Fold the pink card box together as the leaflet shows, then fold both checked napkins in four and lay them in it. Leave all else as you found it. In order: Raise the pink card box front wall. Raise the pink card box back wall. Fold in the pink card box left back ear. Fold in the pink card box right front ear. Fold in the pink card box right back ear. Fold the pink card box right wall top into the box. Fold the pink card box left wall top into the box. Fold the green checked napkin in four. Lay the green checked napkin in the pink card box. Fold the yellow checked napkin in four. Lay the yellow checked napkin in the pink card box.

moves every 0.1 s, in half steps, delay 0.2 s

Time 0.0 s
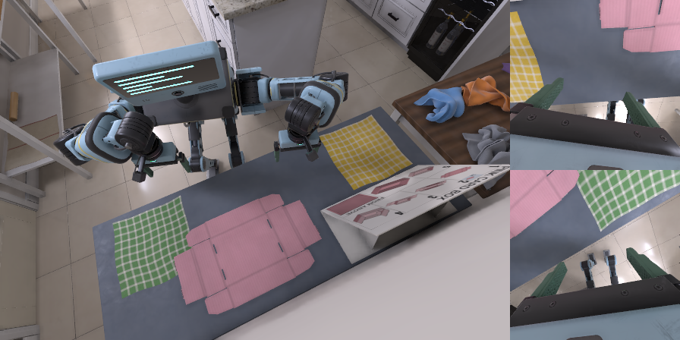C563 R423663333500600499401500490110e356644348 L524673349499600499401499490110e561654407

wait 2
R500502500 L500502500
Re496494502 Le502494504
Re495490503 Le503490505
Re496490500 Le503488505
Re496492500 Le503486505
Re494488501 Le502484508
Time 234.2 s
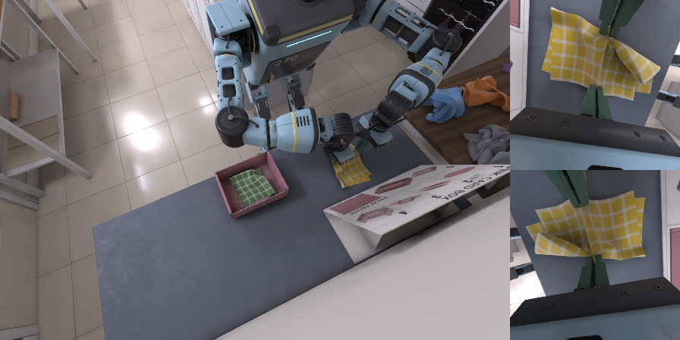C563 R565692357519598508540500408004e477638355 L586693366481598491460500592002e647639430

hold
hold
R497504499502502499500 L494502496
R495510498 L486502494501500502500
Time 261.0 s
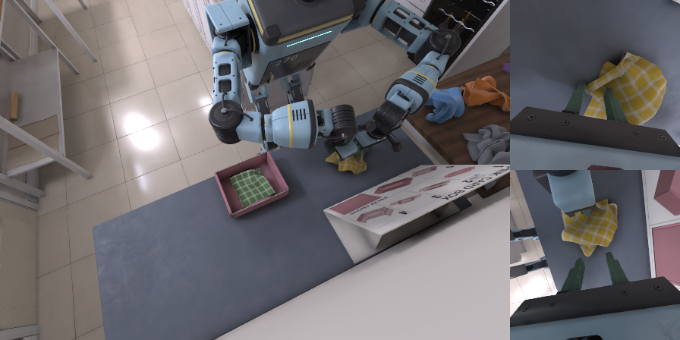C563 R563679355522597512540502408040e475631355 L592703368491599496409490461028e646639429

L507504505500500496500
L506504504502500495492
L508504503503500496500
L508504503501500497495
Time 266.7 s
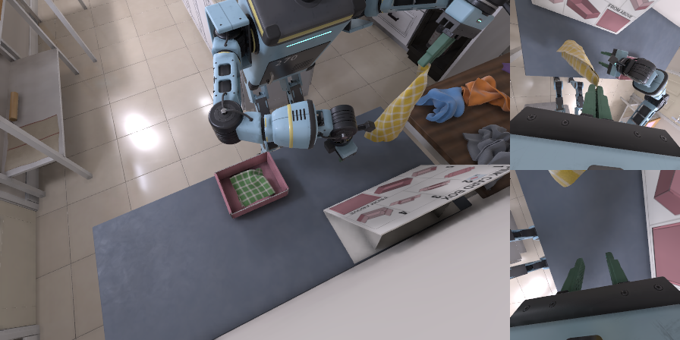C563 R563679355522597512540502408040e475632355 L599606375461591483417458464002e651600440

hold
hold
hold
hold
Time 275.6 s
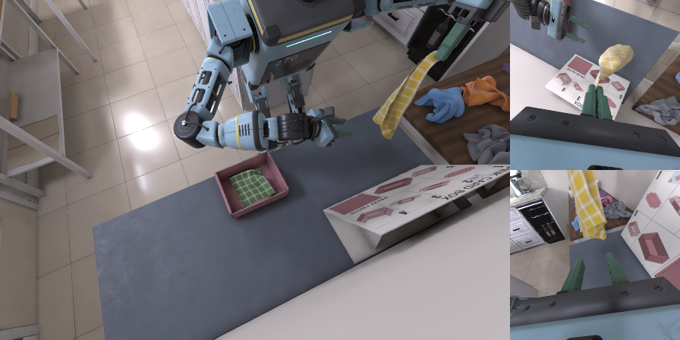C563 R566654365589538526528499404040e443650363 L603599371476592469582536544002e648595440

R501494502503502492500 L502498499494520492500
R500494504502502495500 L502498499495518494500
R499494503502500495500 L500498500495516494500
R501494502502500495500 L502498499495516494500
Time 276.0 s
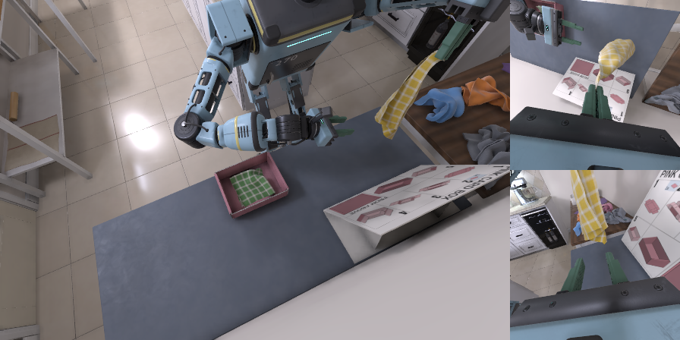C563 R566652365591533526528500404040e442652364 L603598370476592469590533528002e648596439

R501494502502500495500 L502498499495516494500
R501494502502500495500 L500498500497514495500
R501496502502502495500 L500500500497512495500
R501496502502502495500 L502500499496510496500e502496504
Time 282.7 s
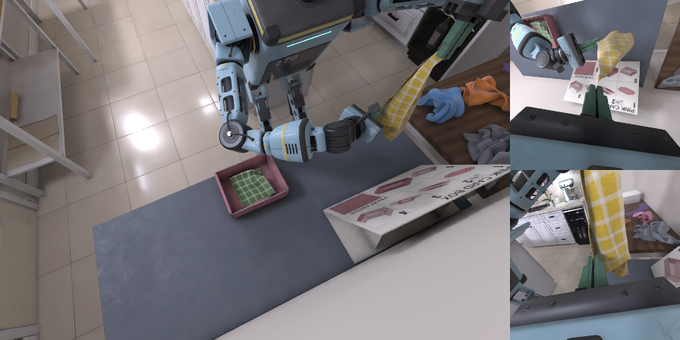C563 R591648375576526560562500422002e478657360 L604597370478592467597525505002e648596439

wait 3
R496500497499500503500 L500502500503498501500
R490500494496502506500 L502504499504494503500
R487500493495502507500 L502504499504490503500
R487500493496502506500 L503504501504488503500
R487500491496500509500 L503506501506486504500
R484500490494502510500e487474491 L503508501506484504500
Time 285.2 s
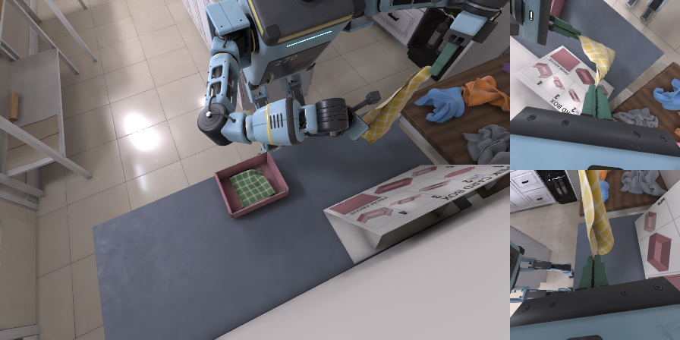C563 R571645362560569541554504416002e467633355 L605609370483596478564527572002e648597438

R479492484490504516500 L497520499508472503500
R479492486490504516500 L497520499508472503500
R479492484489504519500 L496520497510472502500e497500499
R479490484489504519500 L496520497510472502500e496494500
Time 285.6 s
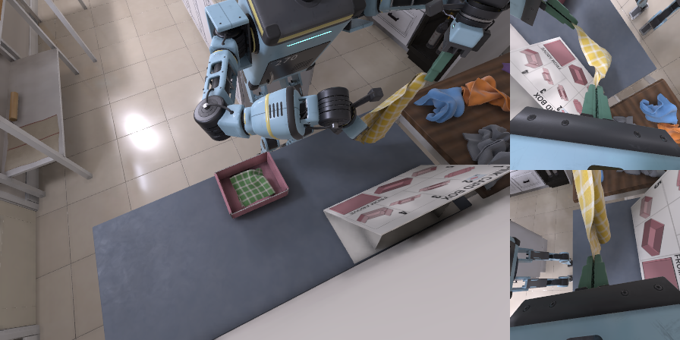C563 R566643358551579534551504414002e467626355 L605613369485597482546523585002e647598437

R479490486490504516500 L496520497508472503500e496498497
R482490487490502516500 L495520498508472503500
R482490487490502516500 L495522498507472501500
R482490487490504516500 L495522498507472501500
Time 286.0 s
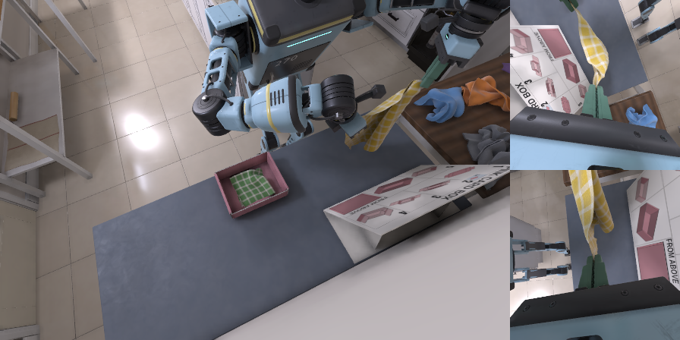C563 R561642355541587526548504412002e468620355 L604618369486598486527517595002e647598437

R484490486490504516500 L495520498507474501500
R484490486492504515500 L495520498507474501500
R485490487492504515500 L495520498507476501500
R486490489491502513500 L494520496507476501500
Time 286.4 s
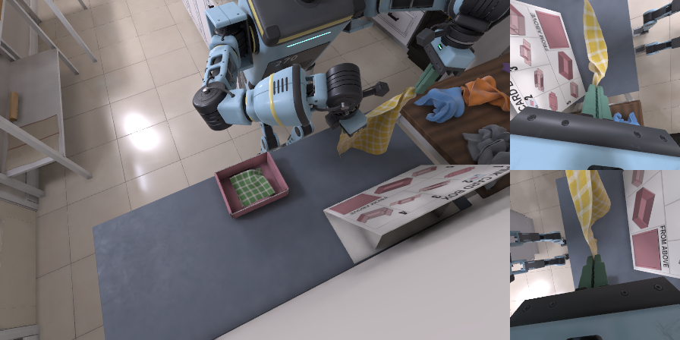C563 R558639352530593519545503411002e470615355 L603623368488599489506512599002e646599435

R488490488491502513500 L494518496506476499500
R488492488493504513500e509478504 L495518498506478499500
R488492490493504513500e507476505 L493518499504480500500
R491492491493502513500 L492516497504480500500
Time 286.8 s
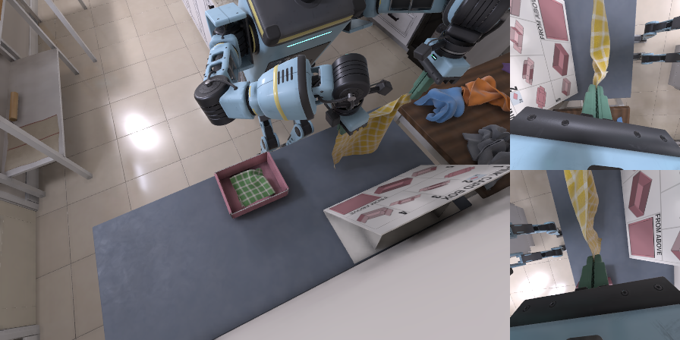C563 R554637349521597512543502410002e472611356 L602627368490599492487507599002e645600433

R492492493494502510500 L494514496504482500500
R492494493494502510500 L496514497504484500500
R492492493494502510500 L495512498504484498500
R495492494495502507500 L495512498502486499500
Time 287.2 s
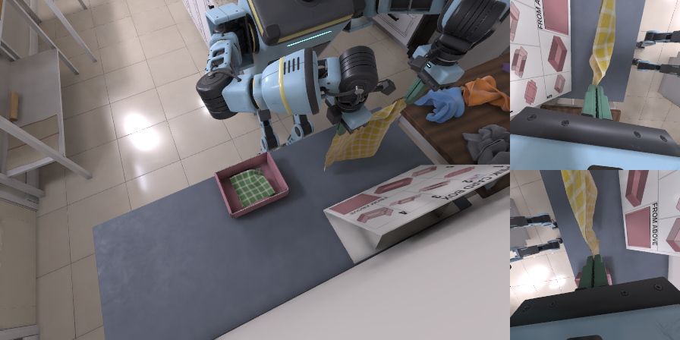C563 R552635348512599507541501409002e474606357 L600631367491599494473503596002e644601432

R496494496496502506500 L495510498503488501500
R496498496498500505500 L497508499503490501500
R498500496497500504500 L497504499
hold
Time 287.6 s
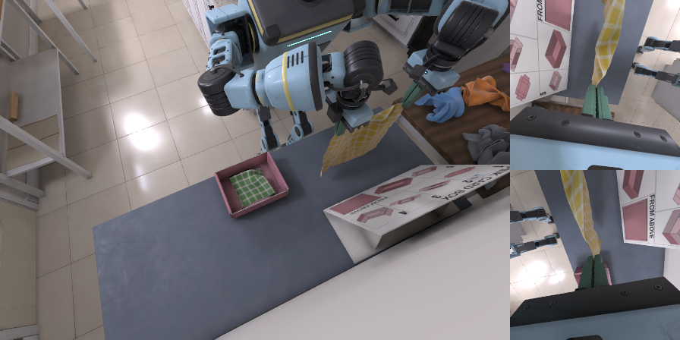C563 R551634346506600503540500408002e476604358 L599633367492600496462501593002e643601431

L500500500
hold
hold
hold
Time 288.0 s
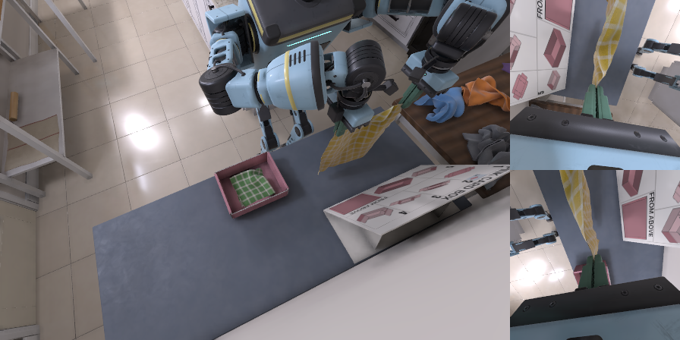C563 R551634346505600502540500408002e476604358 L599634367492600496461500592002e643602431

hold
hold
hold
hold
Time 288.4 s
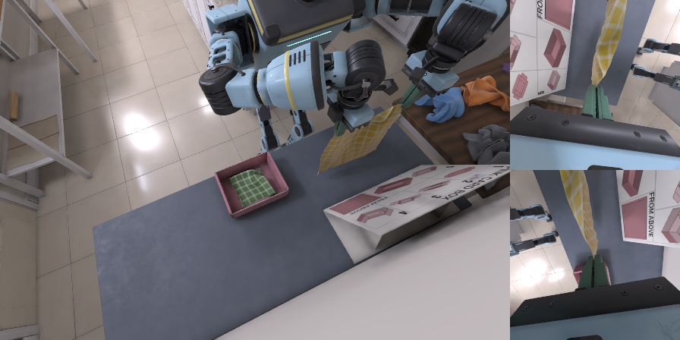C563 R551634346505600502540500408002e476604358 L599634367492600496461500592002e643602431

hold
hold
hold
hold
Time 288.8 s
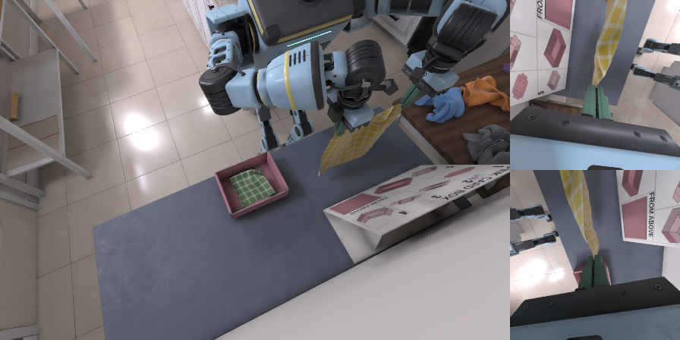C563 R551634346505600502540500408002e476604358 L599634367492600496461500592002e643602431

hold
hold
R500502496 L503504496
R502506490 L504508491
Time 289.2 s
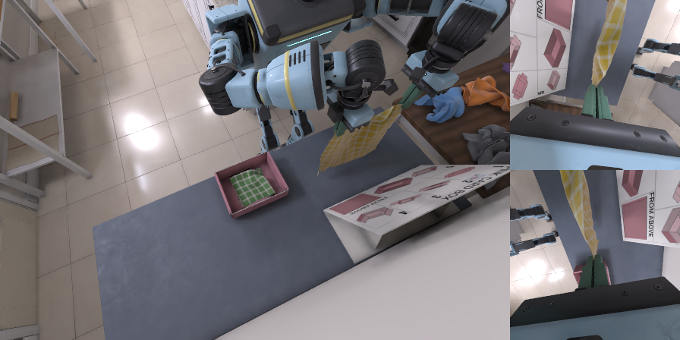C563 R551634346505600502540500408002e476604358 L599634367492600496461500592002e643602431

R503512487 L507512487
R504514485 L509514487501500497500e494496496
R503514483 L511514486e494496496
R503514483 L511512486e497506495
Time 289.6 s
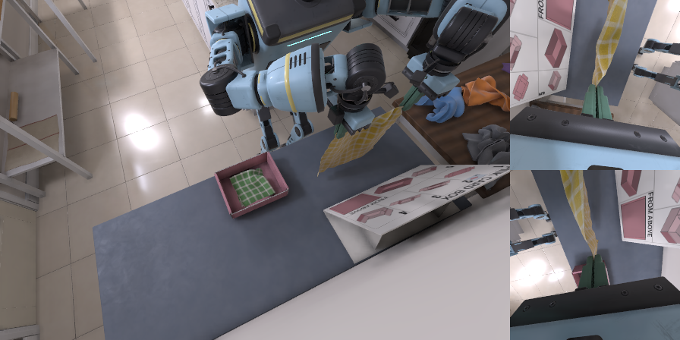C563 R551635344505600502540500408002e476604358 L600635365492600496461500592002e643603430

R504512480 L511514486
R504514480 L511516486
R503514483 L508516485
R504512485 L508512485501498497500
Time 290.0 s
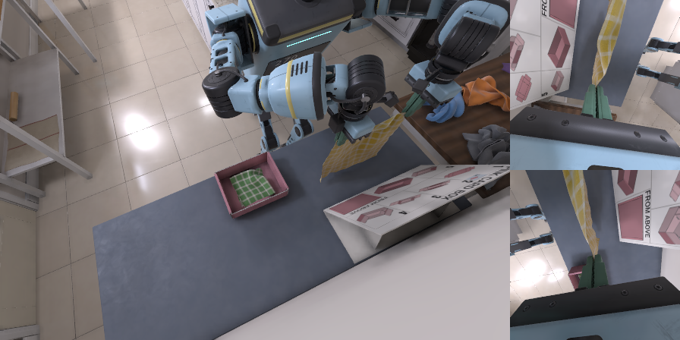C563 R552638340505600502540500408002e478606357 L602638362493600497461500592002e642603429

R503512487 L508512489
R503510487 L507510492
hold
L501500497
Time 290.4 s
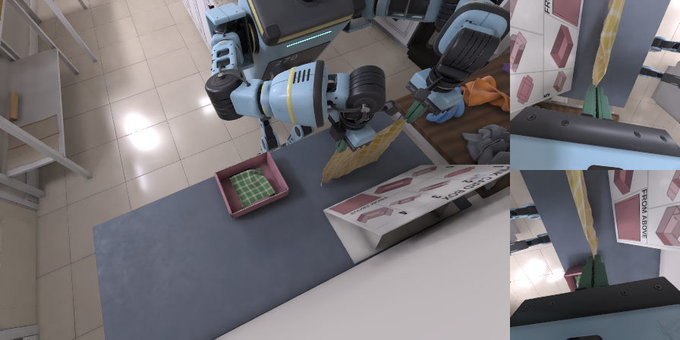C563 R552641337505600502540500408002e479608357 L604641359494600497460500592002e641605427

hold
L500500500
hold
hold
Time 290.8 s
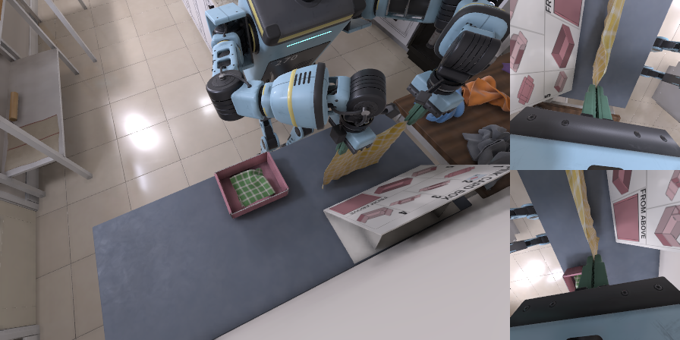C563 R553642336505600502540500408002e479608357 L604642358494600497460500592002e641605427

hold
hold
hold
hold
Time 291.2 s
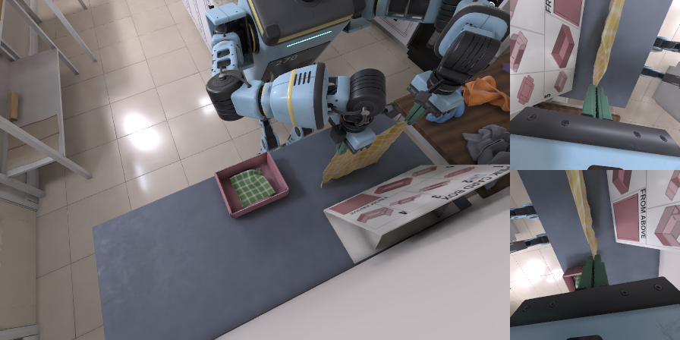C563 R553641336505600502540500408002e479608357 L604642358494600497460500592002e641605427

R497508504 L500506504
R495514507 L497514508
R493518513 L495518512
R493518517 L493518517
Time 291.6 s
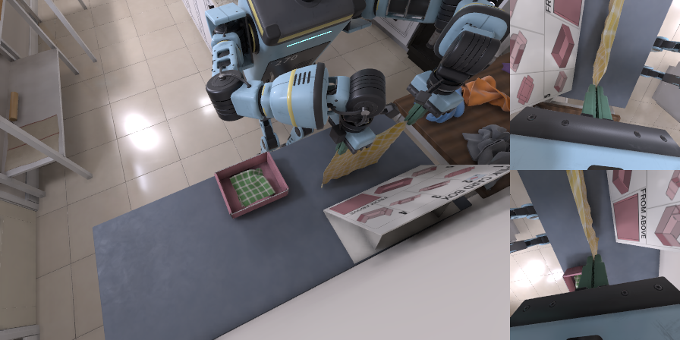C563 R552642336505600502540500408002e479608357 L604642358494600497460500592002e641605427

R489518523 L490518525
R487520531e477502498 L487520531
R485520537 L484520535
R484520539502500499500 L483520538e519502520
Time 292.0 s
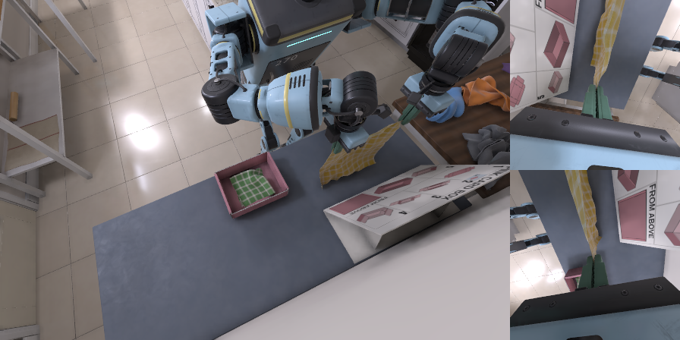C563 R550646340505600502540500408002e475611356 L603647362494600497460500592002e644607429

R484524539 L482522540
R482526540 L482528540
R482530540 L482532540
R484536539 L484536539501500502500
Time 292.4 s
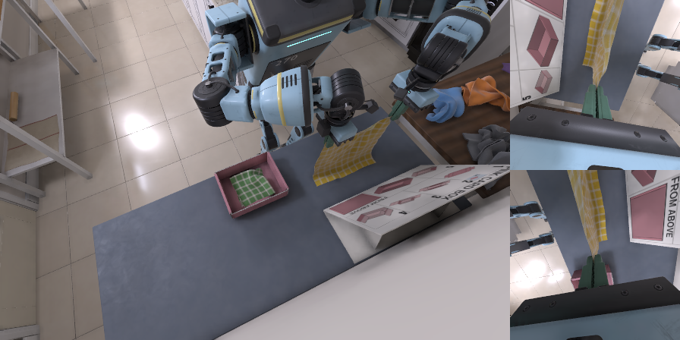C563 R547651348505600502540500408002e469612356 L599651370494600497460501592002e648609433

R482540540 L484538539
R482542540 L482542540
R482542540e480510501 L482542540
R483540538e485512501 L483540538
